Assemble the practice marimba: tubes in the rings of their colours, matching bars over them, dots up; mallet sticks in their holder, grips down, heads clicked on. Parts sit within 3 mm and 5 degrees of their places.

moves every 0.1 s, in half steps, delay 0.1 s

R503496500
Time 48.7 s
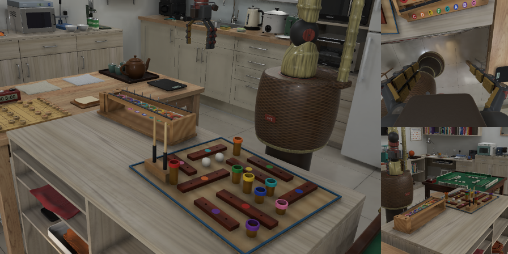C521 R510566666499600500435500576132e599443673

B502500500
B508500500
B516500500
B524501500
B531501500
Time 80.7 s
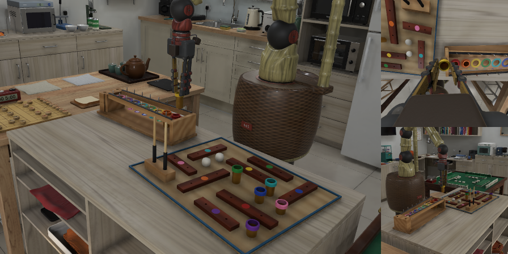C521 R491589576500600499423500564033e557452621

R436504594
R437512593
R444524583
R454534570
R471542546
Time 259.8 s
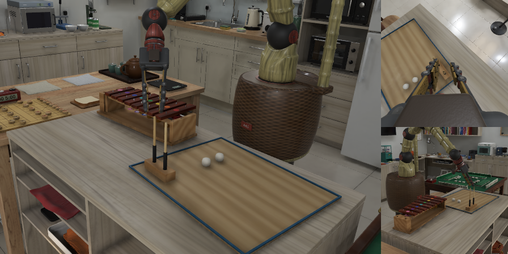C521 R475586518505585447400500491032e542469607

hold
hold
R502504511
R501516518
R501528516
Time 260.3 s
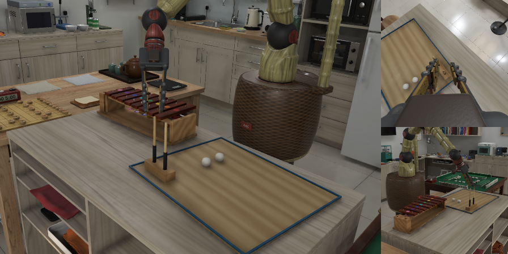C521 R475587519505585447400500491032e541469607

R500536507
R500544503
R502544501
R502534501
R502522501
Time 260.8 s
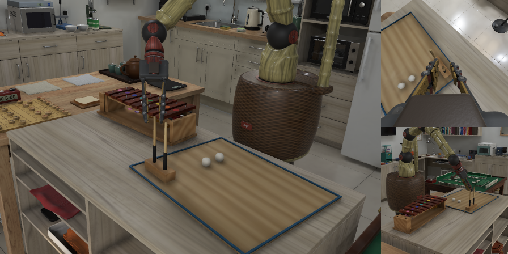C521 R475597520505585447400500491032e538474606

R502508504
R502500504
hold
R500496503500500500468
hold
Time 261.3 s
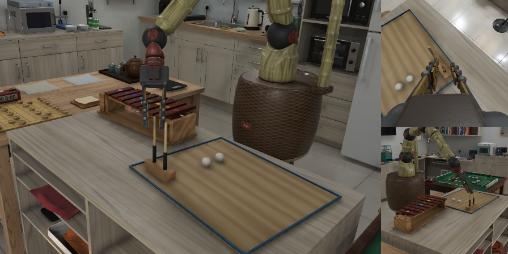C521 R475601520505585447400500491032e537475605

hold
R502496501
hold
hold
hold
hold
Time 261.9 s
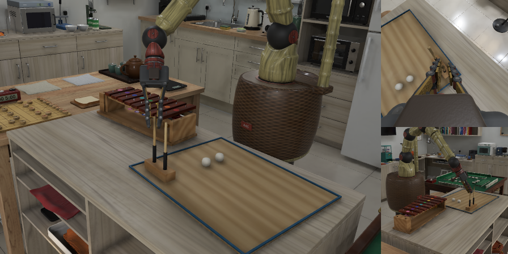C521 R475601520505585447400500491012e537475605

hold
hold
hold
hold
R500494503
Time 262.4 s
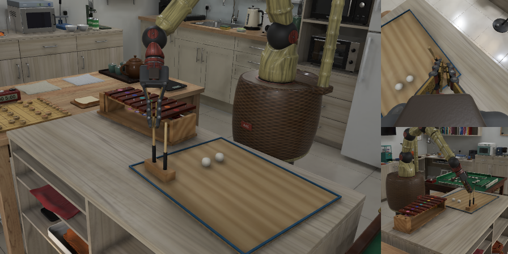C521 R475601520505585447400500491007e537475605

R500482503
R500466503
R498446506
R496436512
R483438537
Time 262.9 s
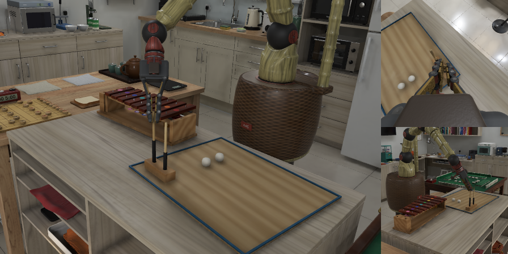C521 R475595520505585447400500491007e539472607

R470446562
R457458583
R450464592
R448470598
R450474599
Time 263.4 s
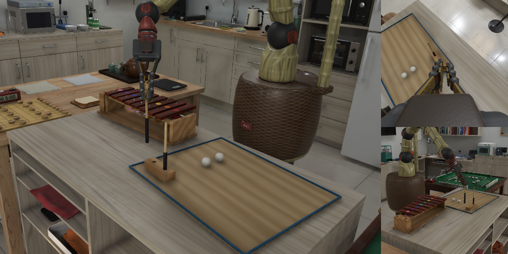C521 R466582537505585447400500491006e540466616

R451476598
R449478597
R449478597
R451480598
R451480598
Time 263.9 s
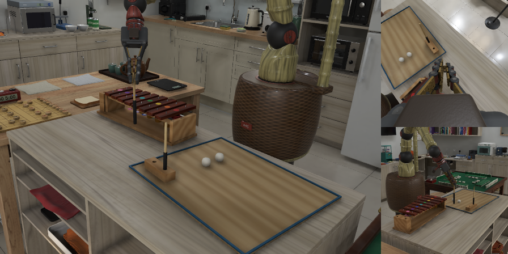C521 R452576562505584447400500491006e535465628

R452480596
R450478595
R452480596
R452478596
R453480595
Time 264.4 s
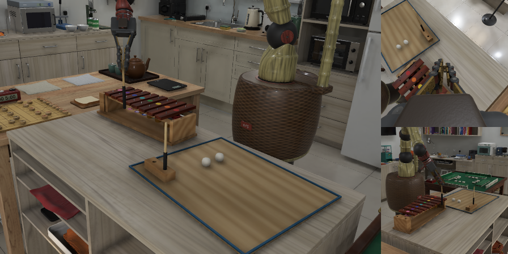C521 R437571588505585447400500491006e528468639

R452478593
R453478595
R452478596501500498500
R452480596
R450484595
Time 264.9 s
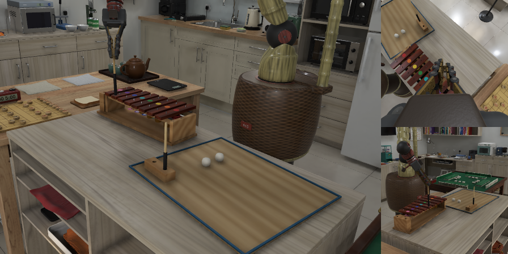C521 R424566614505585447400501491006e519473650

R453486595
R453490595
R454498593
R459514584
R465526571
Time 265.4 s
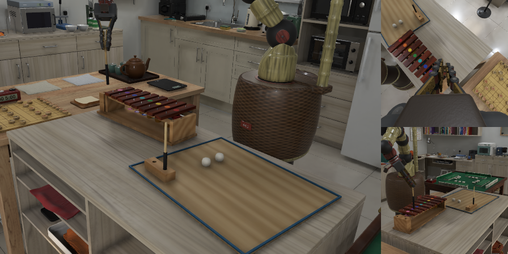C521 R409564640506585447400501491006e508486662

R480536545
R492536521
R502528504
R504516498
hold
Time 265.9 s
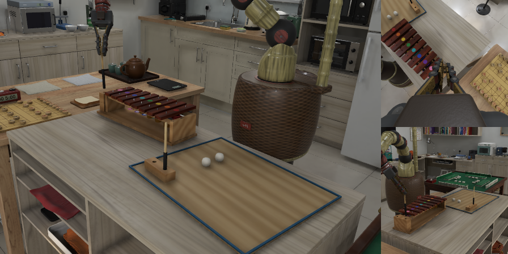C521 R403573651506585447400501491006e502496668

R503500500
hold
hold
hold
R506496499
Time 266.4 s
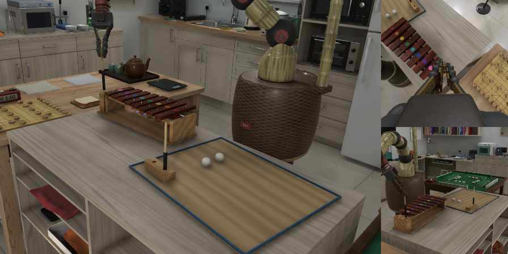C521 R403574651506585447400501491006e501497668

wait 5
R508498503500500503500
R511500508499500504500
R511502508
R508504503
R504508498
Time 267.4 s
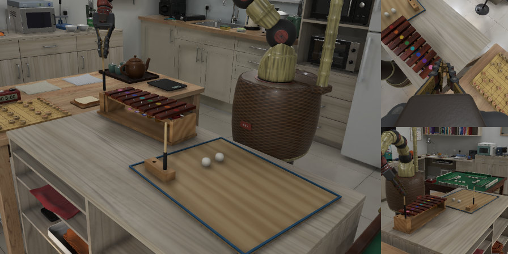C521 R404575652504585447400499491006e503495668

R502510494502500501500
R504512495
R506512499
R504506501
hold
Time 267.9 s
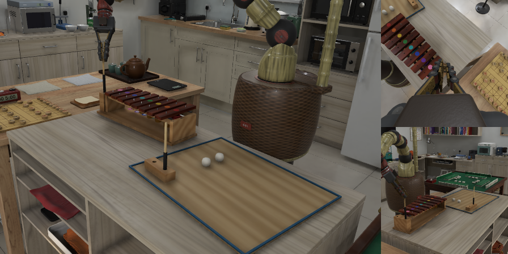C521 R404579651504585448400499491006e503496668

hold
hold
R504496501
hold
R506496499
hold
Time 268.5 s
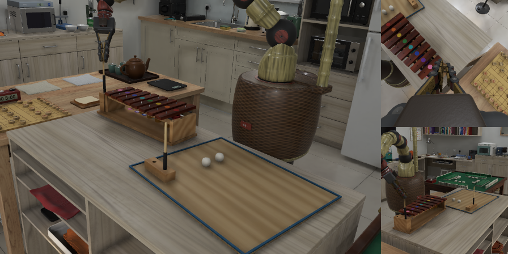C521 R404580652504585447400499491006e502496668

R506494499
hold
hold
R503508500
R503522500
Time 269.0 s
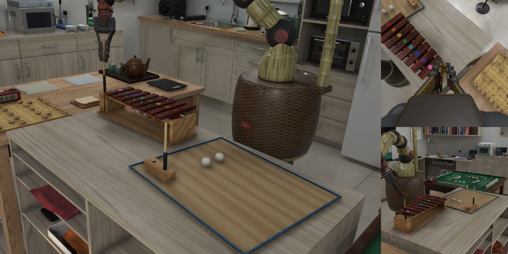C521 R405580652504585448400499491006e503496668

R503532500
R503532500
R506524499
R506514499
hold
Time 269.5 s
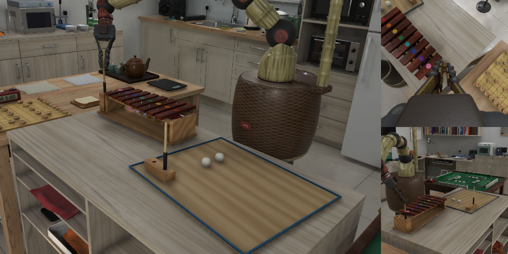C521 R405588652504585448400499491006e501499668

hold
R503496500500500500513
hold
hold
hold
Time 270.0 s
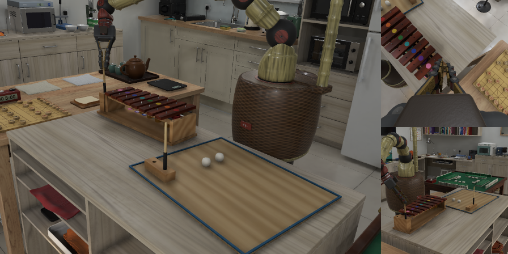C521 R405588652504585448400499491006e501500668

hold
hold
hold
hold
R503494500
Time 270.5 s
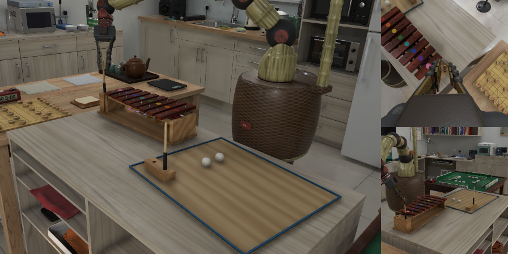C521 R405588652504585448400499491020e501500668

R503484500
R503468500
R504448501
R507434498
R515436483
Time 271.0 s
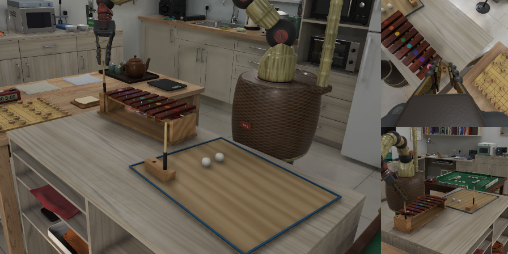C521 R404581652504585448400499491020e502497668

R523448465
R536464437
R548476414500500500512
R555486404
R556490402
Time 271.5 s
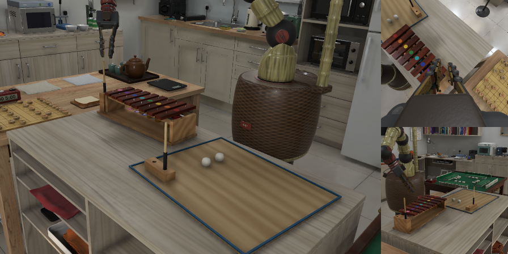C521 R413571637503585448400498491020e510484661

R556496402
R555498404
R555500404
R555500404
R556502402
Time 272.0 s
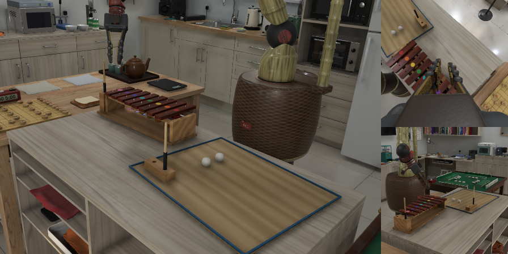C521 R427572611503585448400499491020e521473649

R556500402498500499500
R555502404
R555500404
R556502402
R556500402
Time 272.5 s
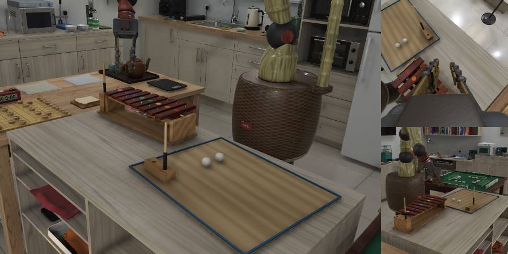C521 R442573585504585447400499492032e530467638

R556502402
R555500404
R555502404
R554500403
R556502402
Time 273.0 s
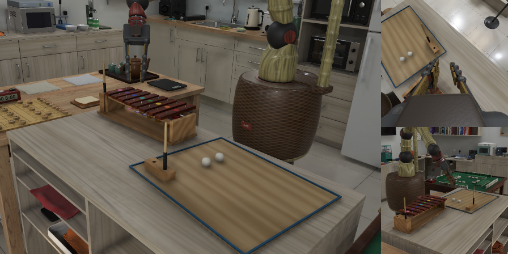C521 R456575558504585447400499492032e538463628

R556502402
R555502404
R555502404
R554504406
R554508406498500499500
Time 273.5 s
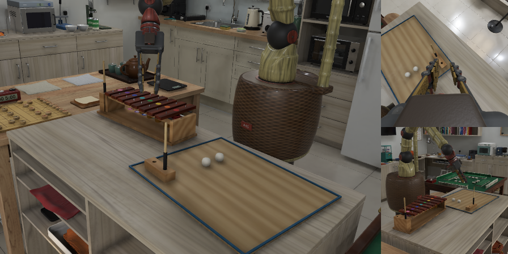C521 R471576532504585448400499491032e544463617

R552512409
R547516415
R539522432
R529526450
R517528473
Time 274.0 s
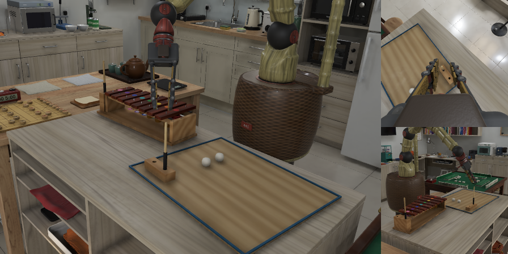C521 R483582510504585448400500492032e547466606

R506522492
R500510503
hold
hold
hold
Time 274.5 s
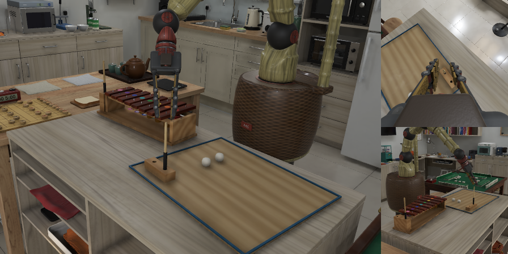C521 R485586507504585447400500492032e546469603

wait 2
R498496503
R496496505
R496498505
hold
R499496504
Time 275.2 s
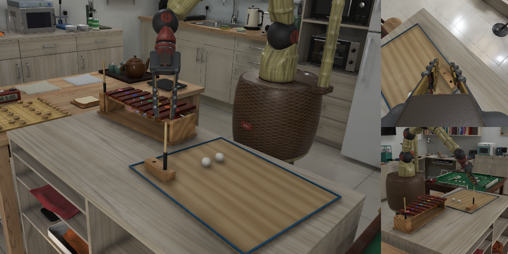C521 R484586507504585447400500492032e546469603

hold
hold
R502504507
R503516510
R503526510
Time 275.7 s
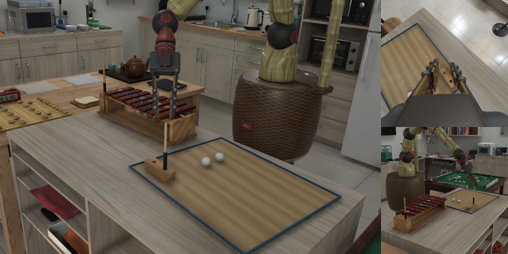C521 R484587508504585447400500492032e546469603

R502532507
R502538504
R502542504
R500536503
R500522503500502500468
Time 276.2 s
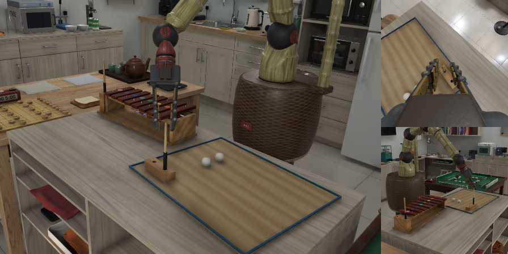C521 R484598509504585447400500492032e543474601

R502512504
hold
hold
hold
hold
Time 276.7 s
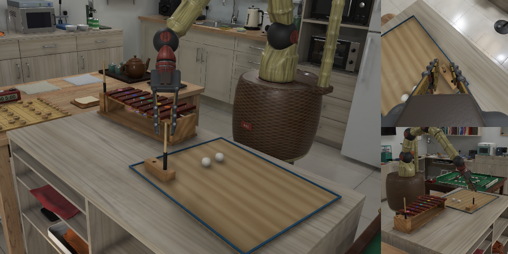C521 R485601509504585447400500492028e542475600

hold
hold
hold
hold
hold
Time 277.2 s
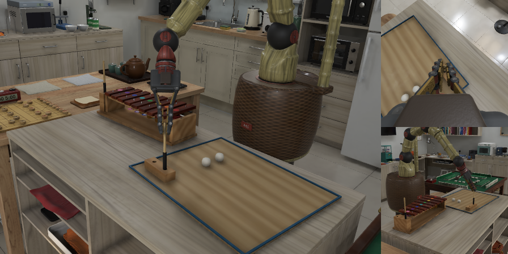C521 R485601509504585447400500492007e542476600

hold
hold
R500484503
R500468503
R498450506
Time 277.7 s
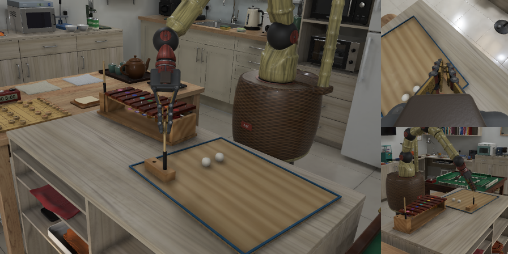C521 R484599509504585447400500492007e543475600

R497438510
R486434532
R475442561
R465452588
R457460603
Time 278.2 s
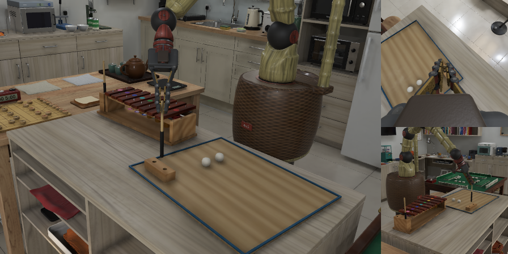C521 R481585517504585447400500493007e546467607

R454466610
R454472610
R454474610
R453476612
R455478613
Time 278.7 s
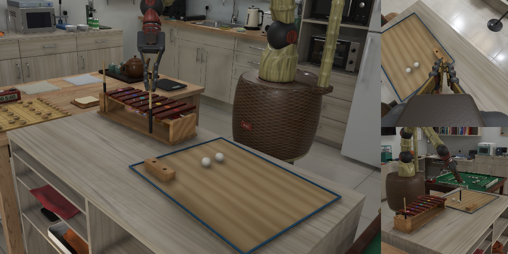C521 R468577546504585447400500492007e545462621

R455478613
R453478612
R453478612
R454478610
R454476610
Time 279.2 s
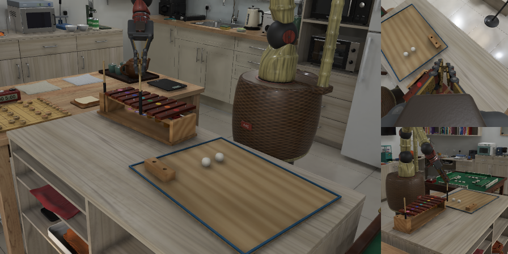C521 R455572575504585447400500492007e541461633

R456478611
R456478611
R455476609
R455476609
R455476609
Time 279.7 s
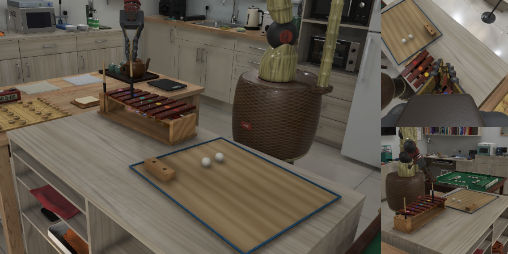C521 R443566605504585447400500492007e535463644

R457478610
R455478609
R455478609500500500500
R455482609
R457486610
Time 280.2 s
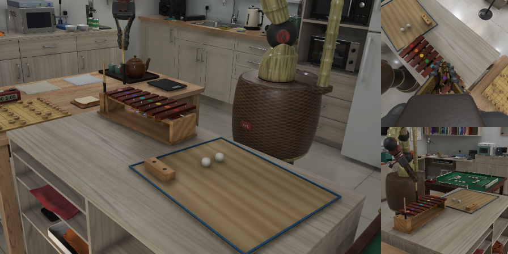C521 R430561634505585447400500492007e526468657

R457494610
R458506608
R464526593
R471544573
R483550544
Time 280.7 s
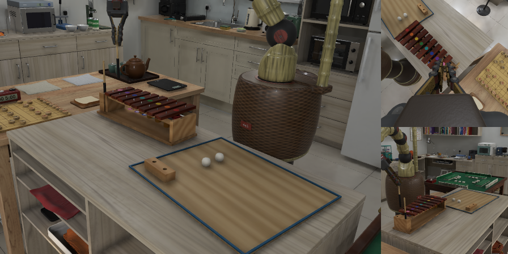C521 R418564662505584447400500492007e515481670

R493548520
R502536504
R506522499
R504510498
hold
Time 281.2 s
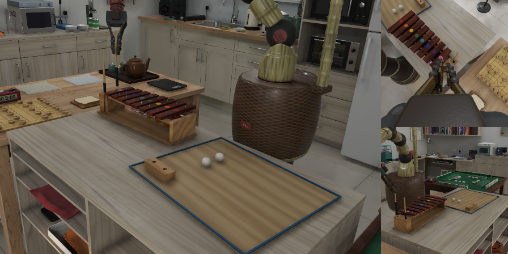C521 R416574666504585447400500492007e510488674

hold
hold
hold
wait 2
R507496498
R508496496
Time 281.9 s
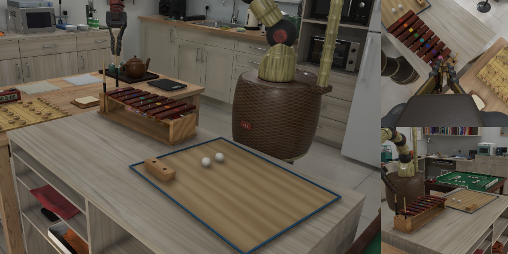C521 R415575666504585447400500492007e510488674

hold
hold
hold
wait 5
R506498502500500503500
R508500503
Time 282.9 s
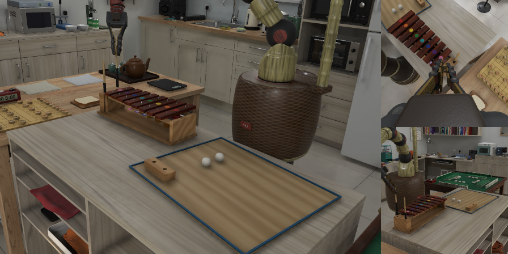C521 R416575665504585447400500492007e511488674

R508502503500500503500
R504504501
R502508497
R502510494
R504512495
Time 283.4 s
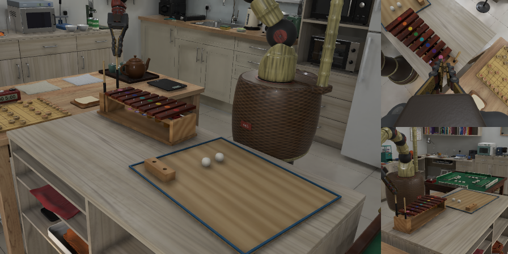C521 R417577666503585447400498492007e511487674

R504512501
R504506501
R504500501
hold
hold
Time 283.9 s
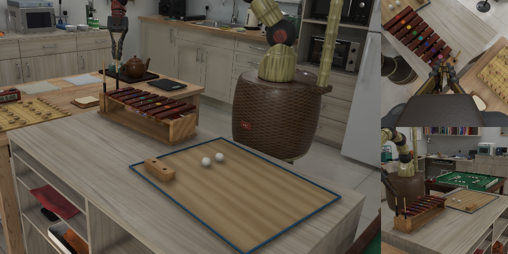C521 R417580666503585447400498492007e511488674

R503508500
R503520500
R503530500
R501530498
R503526500
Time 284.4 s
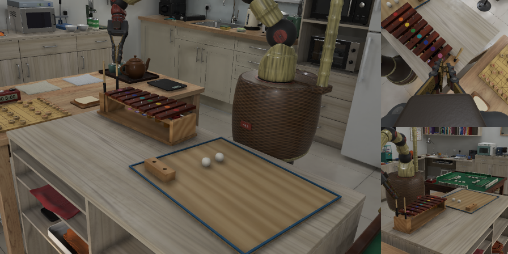C521 R416585666503585447400499492007e510490674

R503516500
hold
hold
hold
R503496500500500500513
hold
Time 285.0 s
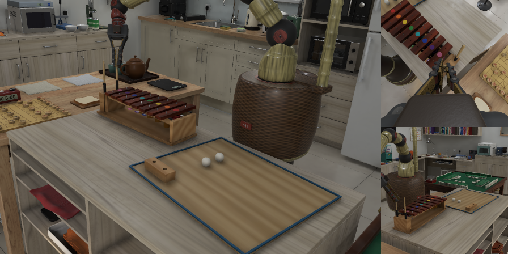C521 R416588665503585447400498492007e509492675

hold
hold
hold
hold
R504490501
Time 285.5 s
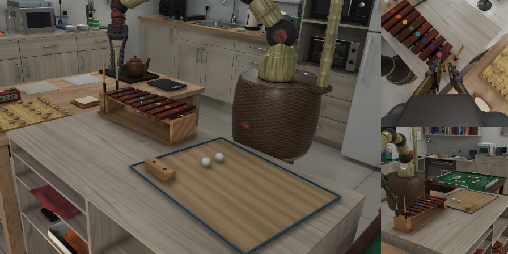C521 R416589665503585447400499492020e509492675

R504478501
R503458500
R504440498
R510436493
R520448483503502500500
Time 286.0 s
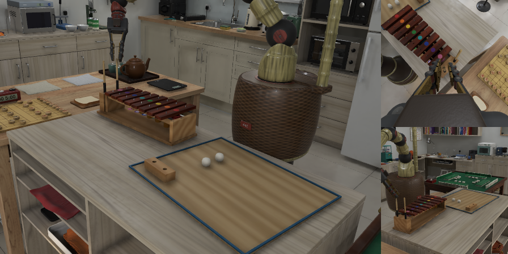C521 R416579665503585447400498492020e510489674

R536468464504506498500
R554486440507510498500
R569502426510512497525
R575510421510514497500
R575518421510514497500
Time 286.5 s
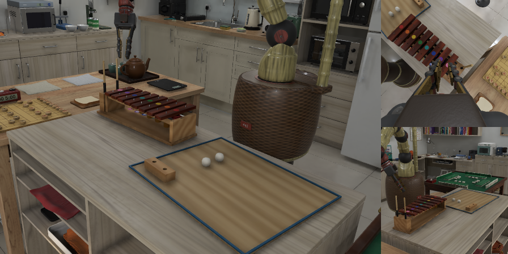C521 R429576652500588452400500500020e522475666

R575522421511514495500
R573524420509514494500
R572524421509514494500
R574526423509512494500
R575526421510512497500
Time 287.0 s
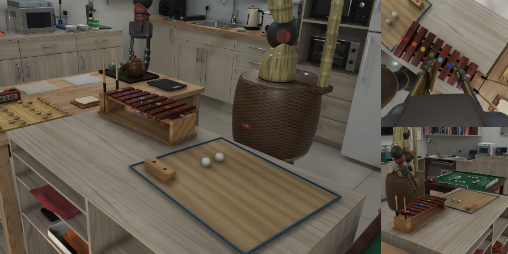C521 R448583631497592461401503514045e537463653

R575526421510514497500
R575524421510514497500
R575526421509514494500
R573526420509514494500
R572526421508512496500
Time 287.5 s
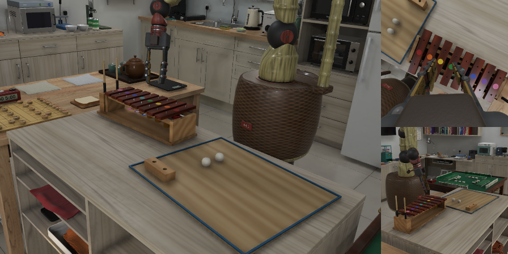C521 R468591609496595470404504527045e549458642

R574526423510512497500
R575526421510514497500
R575526421508514496500
R574526423508514496500
R572526421508514496500
